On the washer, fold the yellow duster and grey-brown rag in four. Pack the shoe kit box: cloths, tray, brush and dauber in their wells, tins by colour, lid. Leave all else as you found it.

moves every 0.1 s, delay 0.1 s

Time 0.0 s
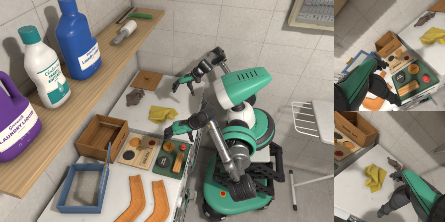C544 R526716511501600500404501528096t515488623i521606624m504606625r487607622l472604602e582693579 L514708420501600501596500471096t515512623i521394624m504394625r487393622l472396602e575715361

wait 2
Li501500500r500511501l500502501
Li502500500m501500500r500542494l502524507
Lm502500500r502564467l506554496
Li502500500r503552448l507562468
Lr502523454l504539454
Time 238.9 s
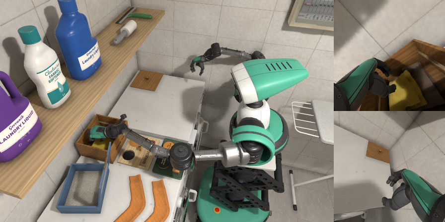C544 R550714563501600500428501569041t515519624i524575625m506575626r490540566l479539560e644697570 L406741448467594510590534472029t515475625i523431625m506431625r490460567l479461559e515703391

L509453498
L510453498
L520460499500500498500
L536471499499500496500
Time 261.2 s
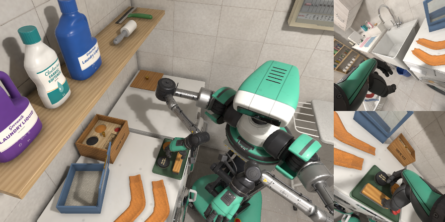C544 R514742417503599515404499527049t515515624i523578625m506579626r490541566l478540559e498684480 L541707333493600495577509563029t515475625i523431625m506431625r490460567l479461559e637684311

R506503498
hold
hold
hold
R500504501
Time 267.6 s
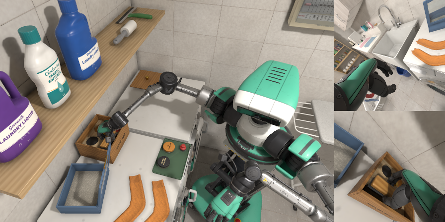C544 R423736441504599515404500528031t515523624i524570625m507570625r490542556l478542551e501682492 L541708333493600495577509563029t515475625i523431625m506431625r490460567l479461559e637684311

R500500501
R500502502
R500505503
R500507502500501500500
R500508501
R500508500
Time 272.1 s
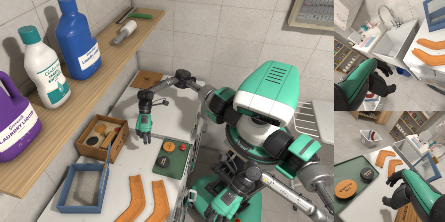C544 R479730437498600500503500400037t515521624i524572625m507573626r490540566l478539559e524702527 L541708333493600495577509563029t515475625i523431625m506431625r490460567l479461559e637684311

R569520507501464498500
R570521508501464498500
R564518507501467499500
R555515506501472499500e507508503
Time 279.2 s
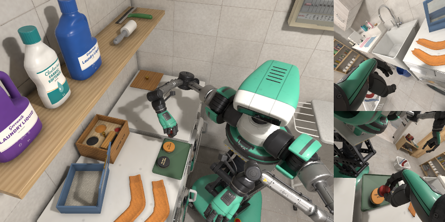C544 R503729447500600499560499420015t514532624i524563625m506559624r490543557l479541552e529707530 L541708333493600495577509563029t515475625i523431625m506431625r490460567l479461559e637683311

R466494509500536500500
R466495509500536501500e508507503
R466495509500536501500t502507498i499493498m500499500e508509503
R466495509500536501500
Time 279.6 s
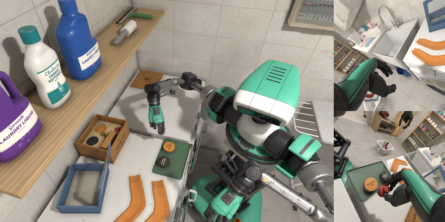C544 R490726451501600500515500401014t514532624i524563626m506557624r490543556l478541551e533709532 L541707333493600495577509563029t515475625i523431625m506431625r490460567l479461559e637683311

R466494509500536501500
R466496509500536500500
R466495508500536500500
R465495508500536501500e495496498
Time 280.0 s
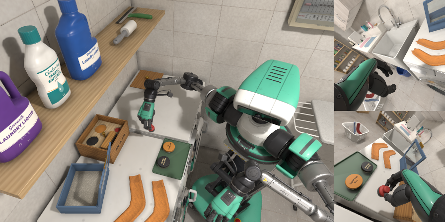C544 R476724455501600500466500406013t514532624i524563626m506557624r490543556l478541551e535710533 L541707334493600495577509563029t515475625i523431625m506431625r490460567l479461559e638683311

R465494509500535501500e493496497
R464495509500533501500
R462495509501530501500
R457498511501523501500
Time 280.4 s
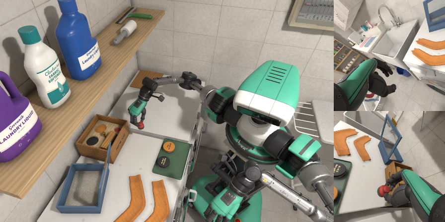C544 R462722458501600499426500432013t514532624i524563626m506557624r490543556l478541551e532707532 L541707333493600495577509563029t515475625i523431625m506431625r490460567l479461559e637683311

R451499513501515501500
R447502514
R447505513500503501500
R457513511
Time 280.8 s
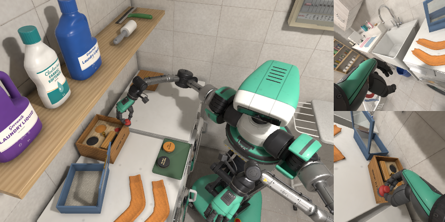C544 R443722463501600500413500451013t514532624i524563626m506557624r490543556l478541551e525701528 L541707333493600495577509563029t515475625i523431625m506431625r490460567l479461559e637683311

R469519508501500501500
R484524504
R493524501
R499519500
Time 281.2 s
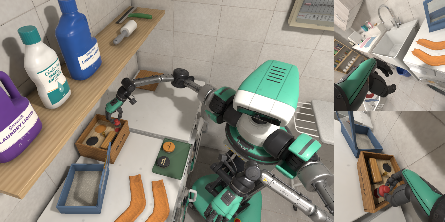C544 R430728467501600500412501452013t514532624i524563626m506557624r490543556l478541551e520697523 L541708333493600495577509563029t515475625i523431625m506431625r490460567l479461559e637683311

R500511500
R501505500
hold
hold
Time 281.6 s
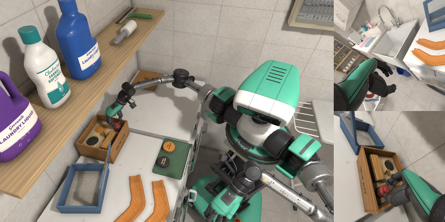C544 R429734467500600500412500452013t514532624i524563626m506557624r490543556l478541551e520698524 L541707333493600495577509563029t515475625i523431625m506431625r490460567l479461559e637683311

Ri498492498m500498500
hold
R500500500500500501500
R500500500500500502500
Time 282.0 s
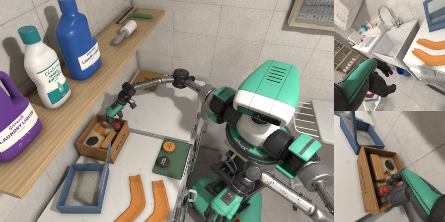C544 R429734467500600500412500452013t514531624i524562626m506556624r490543556l478541551e521698524 L541707333493600495577509563029t515475625i523431625m506431625r490460567l479461559e637683311

R501501501500500503500
R501502500500500505500t502505499i500495498m500501499
R501503500501500506500r499499501l500500501
R502505500501500505500m500501500
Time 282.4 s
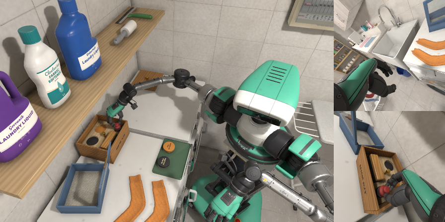C544 R429735467496600500412496452013t515531624i524562626m506556624r490543556l478541551e522699525 L541707333493600495577509563029t515475625i523431625m506431625r490460567l479461559e637683311

R501507500r500499502l501500502
R500508501500500502500
R500507500
R500505500
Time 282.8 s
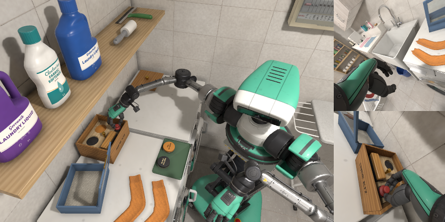C544 R429737467491600501413493452014t515531624i524562625m506557624r490542558l479541553e524700527 L541707333493600495577509563029t515475625i523431625m506431625r490460567l479461559e637683311

R500503500t502506499
Ri499494499
Rr500500499
Rt502506499i498493498m500499500l500500499
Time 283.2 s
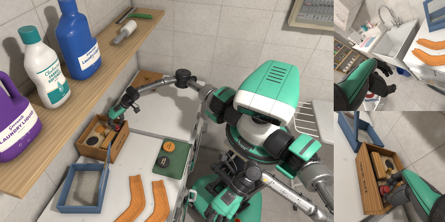C544 R429739467490599501413492452014t515531624i524563625m506557624r490542558l479541553e524701527 L541707333493600495577509563029t515475625i523431625m506431625r490460567l479461559e637683311

Rt502507499r500501498
Rt501505499i499494498
Rt501502500i500498500r500500501
R500500500t500499500i501501500m500501500l500500501
Rt500498500i500501500m500502500
Rt500498500i500502500m500503500
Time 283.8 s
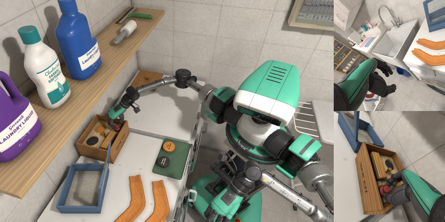C544 R429738467490600501413492452015t515531625i525564626m506557624r490542558l478541552e524701527 L541708333493600495577509563029t515475625i523431625m506431625r490460567l479461559e637683311

Rt500497500i500502500m500503500
Rt500494500i500505500m500507500r500499501l501500501
Rt501494500i500503500m500507501r500498503l501498503
Ri499502500m500506501r500499505l500499503
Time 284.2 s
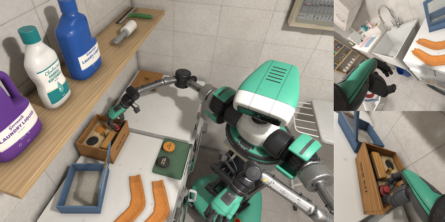C544 R429739467490600501413492452024t514527624i525568626m506562624r490542559l479541553e524701527 L541707333493600495577509563029t515475625i523431625m506431625r490460567l479461559e637683311

Rt501500500m500504501
Ri499499499r500500504l500500502
hold
R501498500t500501500l500500502
Rr500500501l500500502
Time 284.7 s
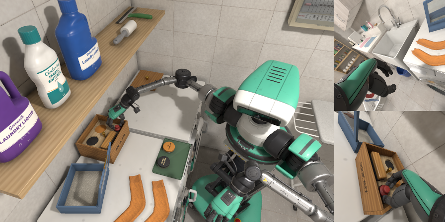C544 R429739467490600501413492452028t515525624i523567625m506568625r490540565l479540557e524701527 L541707333493600495577509563029t515475625i523431625m506431625r490460567l479461559e637683311

R500498500
hold
Rl500499501
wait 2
R500492500t500494500i500506500m500506500l501500500
R499484501t500489500i500512500m500511500
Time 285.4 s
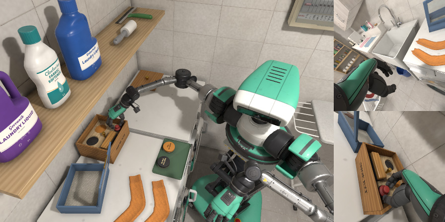C544 R429738467490600501413492452027t515526624i523567625m506568625r490540566l478539560e524700527 L541707333493600495577509563029t515475625i523431625m506431625r490460567l479461559e637683311

R498471501t500484500i500516500m500516500
R501464500501498499500t500482500i500518500m500517500
R511463497502491500500t500483500i500516500m500516500
R524471493503483500500
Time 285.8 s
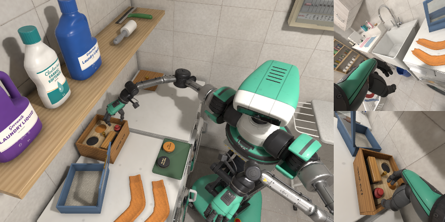C544 R429728467490600501413492451058t515511625i523584625m506584625r491540566l479539560e523699526 L541707333493600495577509563029t515475625i523431625m506431625r490460567l479461559e637683311

R541484488504473500500e510509507
R554495484505466499500e513514508
R562506481506463499500e515516510
R563510480505464500500e517516510
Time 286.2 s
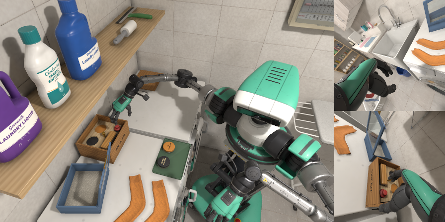C544 R443721463489599504434496425080t515499625i523594625m506594625r491540566l479539560e526702528 L541708333493600495577509563029t515475625i523431625m506431625r490460567l479461559e637684311

R563518480503467499500
R562522480501471499500
R561527479501474499500
R561529479501475499500
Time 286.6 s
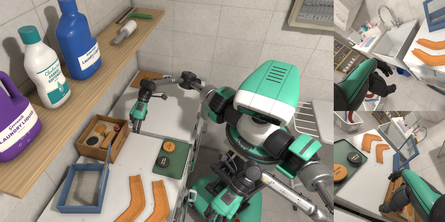C544 R468726455487599503473500404080t515499625i523594625m506594625r491540566l479539560e533708532 L541707333493600495577509563029t515475625i523431625m506431625r490460567l479461559e637683311

R561529479500476498500e517515505
R559528480500477498500
R552524482499479499500
R542521486500483499500
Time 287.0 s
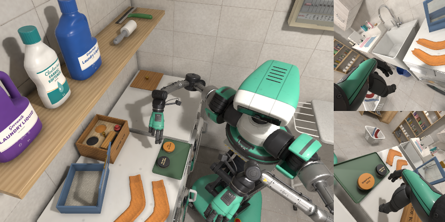C544 R491737446487599500506501400080t515499625i523594625m506594625r491540566l479539560e540713535 L541707333493600495577509563029t515475625i523431625m506431625r490460567l479461559e637683311

R527513491500489499500
R514507495500495499500
R505502498499498499500
hold
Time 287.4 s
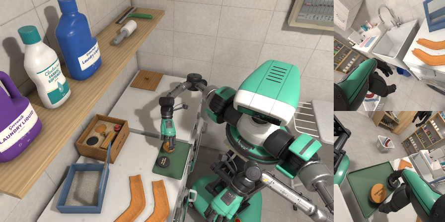C544 R504743442488599498523501403080t515499625i523594625m506594625r491540566l479539560e543714536 L541708333493600495577509563029t515475625i523431625m506431625r490460567l479461559e637683311

hold
hold
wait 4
R500505501
R499510501
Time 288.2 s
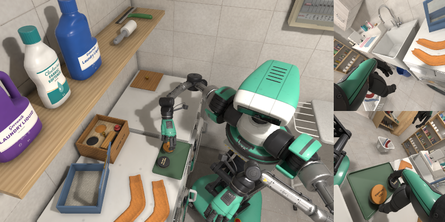C544 R504743442488599497523500403080t515499625i523594625m506594625r491540566l479539560e543714536 L541707333493600495577509563029t515475625i523431625m506431625r490460567l479461559e637683311

R499517501
R498521501e504503501
R499522501e504505500
R499519501
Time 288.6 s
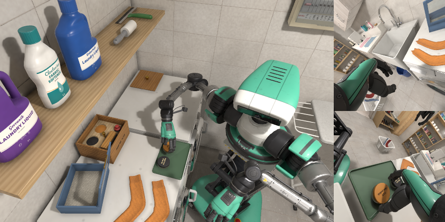C544 R504749443488599497523500403080t515499625i523594625m506594625r491540566l479539560e544714536 L541707333493600495577509563029t515475625i523431625m506431625r490460567l479461559e637683311

R500513500
R500508500
R501504500
hold
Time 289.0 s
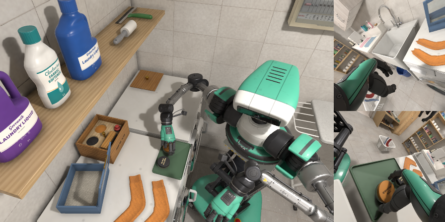C544 R503755443489599497523500403080t515499625i523594625m506594625r491540566l479539560e545715537 L541707333493600495577509563029t515475625i523431625m506431625r490460567l479461559e637683311

hold
hold
Rt500504500i500494500m500495500
hold
Rt500504500i500494500m500495500
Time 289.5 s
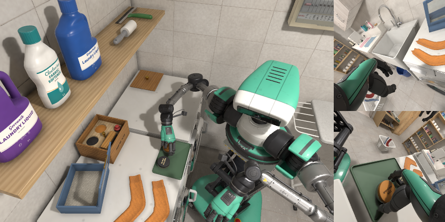C544 R503756443488599497523500403079t515500625i523593625m506593625r491540566l479539560e545715537 L541707333493600495577509563029t515475625i523431625m506431625r490460567l479461559e637683311

Rt500504500i500494500m500495500
Rt500504500i500494500m500495500
Rt500504500i500494500m500495500
Rt500504500i500495500m500495500
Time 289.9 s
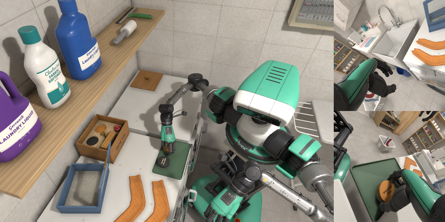C544 R503756443488599497523500403065t515505625i523584625m506586625r491540566l479539560e545715537 L541707333493600495577509563029t515475625i523431625m506431625r490460567l479461559e637683311

Rt500499500i500499500m500495500
Rm500495500
Rt500501500m500499500
Rt500507500i500497500m500499499l500500499
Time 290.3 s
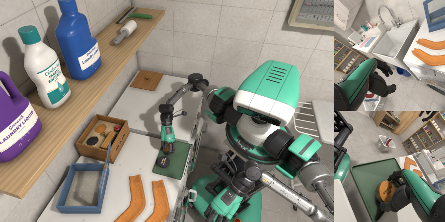C544 R503756443488599497523500403063t515504624i524583625m506581626r491540566l479539560e545715537 L541707333493600495577509563029t515475625i523431625m506431625r490460567l479461559e637683311

Rt500512500i500495500m500498499r500500497l500500498
Rt500514500i500494500m500495499l500500497
hold
Ri499493499m500494499r499500497l501501497
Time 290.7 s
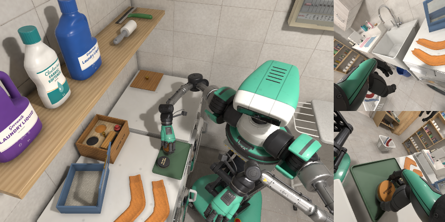C544 R503756443488599497523500403060t515507625i524582625m506581625r491540563l479539557e545715537 L541707333493600495577509563029t515475625i523431625m506431625r490460567l479461559e637683311

hold
Rr500500497l501501498
Rt501512499i499493500r500501497l500500498
hold
R500499500r500501497l500500498
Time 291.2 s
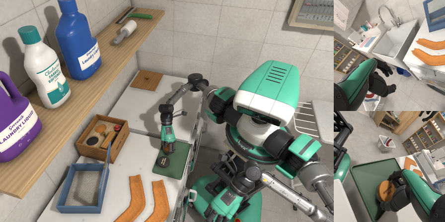C544 R503756443488599497523500403060t515507625i524582625m506581625r490541559l479540554e545715537 L541707333493600495577509563029t515475625i523431625m506431625r490460567l479461559e637683311

R500495500
R498489501
R494478502r499501499l500501499
R487469503
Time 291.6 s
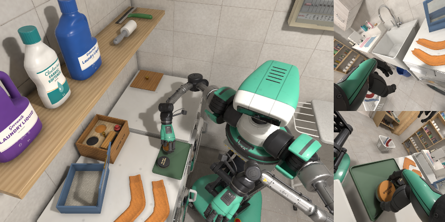C544 R503753443488599497523500403060t515507624i524582625m506581625r490541557l479540552e545715537 L541707333493600495577509563029t515475625i523431625m506431625r490460567l479461559e637683311

R477460505500501500500e482495494
R468457508500502500500e477491491
R460460510500508500500e478491491
R456467510500514500500
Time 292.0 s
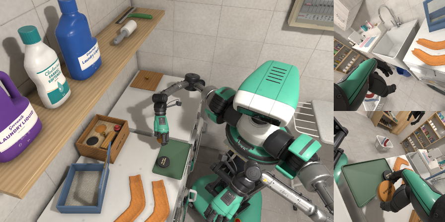C544 R493737445488599497521499402060t515507624i524582625m506581625r490542557l478541552e539713535 L541707333493600495577509563029t515475625i523431625m506431625r490460567l479461559e637684311

R453477511501523500500
R451484512501530500500
R450488512500534500500
R449489512500535501500
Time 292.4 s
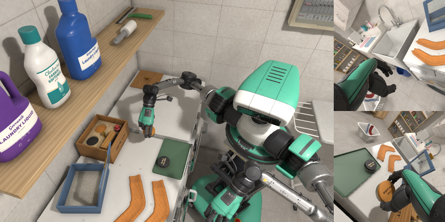C544 R474729450489599502488500401060t515507624i524582625m506581625r490542557l478541552e533708532 L541708333493600495577509563029t515475625i523431625m506431625r490460567l479461559e637683311

R449490512500535501500
R448491512500533501500
R447493512500528501500
R446495513500522501500
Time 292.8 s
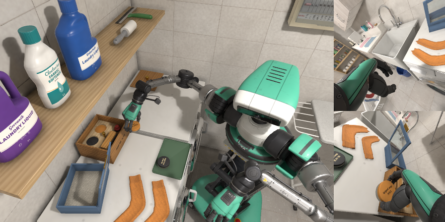C544 R453725455491599506445500416060t515507624i524582625m506581625r490542557l478541552e528703529 L541707333493600495577509563029t515475625i523431625m506431625r490460567l479461559e637683311

R444498513500514501500
R442500514
R442501514501502501500
R443503515
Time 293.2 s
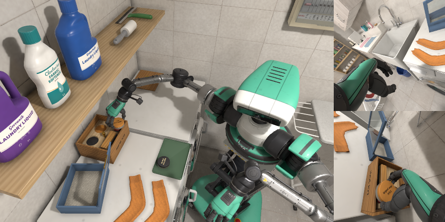C544 R431724460492599508432500427060t515507624i524582625m506581625r490542557l478541552e519696522 L541707333493600495577509563029t515475625i523431625m506431625r490460567l479461559e637683311

R447506513e476482468 Le500500499
R453509512e478486466
R465511509e483492473
R477515507e489499481
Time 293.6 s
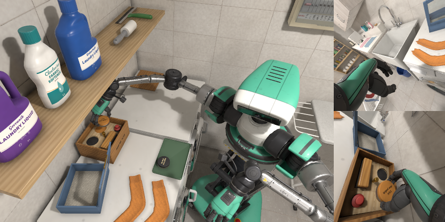C544 R411726465492599508432500427060t515507624i524582625m506581625r490542557l478541552e509689509 L541707333493600494577509563029t515475625i523431625m506431625r490460567l479461559e637683311

R487512504e494500490
R494508502t502512500r500501499l500501499
hold
hold
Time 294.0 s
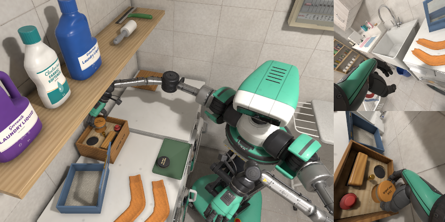C544 R406731466492599508432500427060t516507624i524582625m506581625r490543556l478542551e505689504 L541708333493600495577509563029t515475625i523431625m506431625r490460567l479461559e637684311

hold
R500502501
R499504501
R498507501
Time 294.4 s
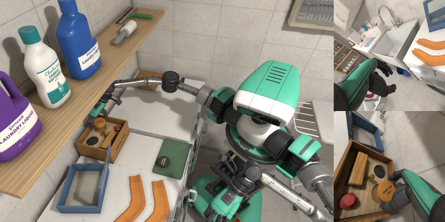C544 R406731467491599508432500427060t516507624i524582625m506581625r490543556l478542551e505689504 L541707333493600495577509563029t515475625i523431625m506431625r490460567l479461559e637684311

R497509501
R498511501
R499512501
R500512500t499512500
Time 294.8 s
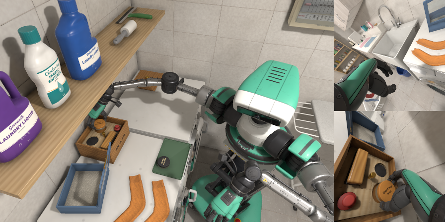C544 R405735467491599508432500427060t516507624i524582625m506581625r490543556l478542551e505690503 L541708333493600495577509563029t515475625i523431625m506431625r490460567l479461559e637684311

R500512500
R500510500
R500509500
R500506500
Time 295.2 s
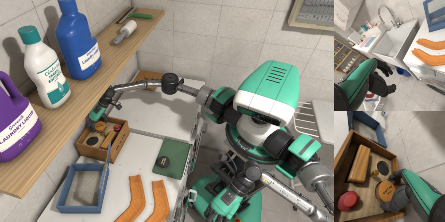C544 R405740467491599508432500427060t515507625i524582625m506581625r490543556l478542551e505692503 L541708333493600495577509563029t515475625i523431625m506431625r490460567l479461559e637684311

R500504500
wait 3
Rt501506500i500497500m500498500
Rt500501500i500501500m500500501
Rt500499500m500501500
Rt500498500i500502500m500502500
Ri500502500
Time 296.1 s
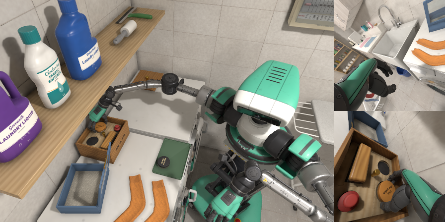C544 R405741467491599508432500427063t515505625i524583625m506582625r490543556l478542551e505692503 L541707333493600495577509563029t515475625i523431625m506431625r490460567l479461559e637684311

Rt500499500
R500500500i500502500
Ri500502500
R500499500t500502500i500502500
Ri500502500
hold
Rm500501500
hold
Rt500501500
R500499500
R500498500t500499500i500502500m500503500
R501492500t500494500i500509500m500510500r500498504l501498503
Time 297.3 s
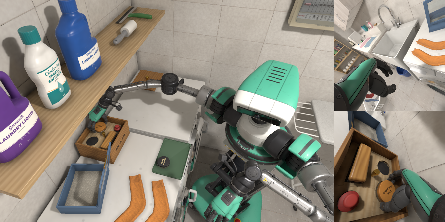C544 R405741467491599508432500427064t515506624i524586625m506584625r490543556l478542551e505692503 L541707333493600495577509563029t515475625i523431625m506431625r490460567l479461559e637684311

R501484500m500510500r500499504l501497505
R502472500r500498507l500499503
R504462499l500499505
R511460497500499500500r500500504
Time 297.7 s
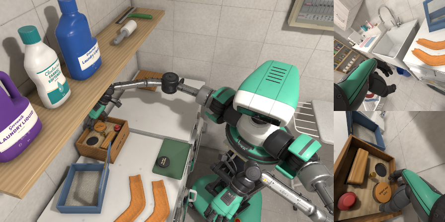C544 R405733467491599508432500427079t515500625i524594625m506594625r490541561l478540555e505691503 L541707333493600495577509563029t515475625i523431625m506431625r490460567l479461559e637684311

R521464494500498500500r500500502l501499504
R537477490500496500500r500500502
R551488485500494500500
R562497482500493500500r500500502
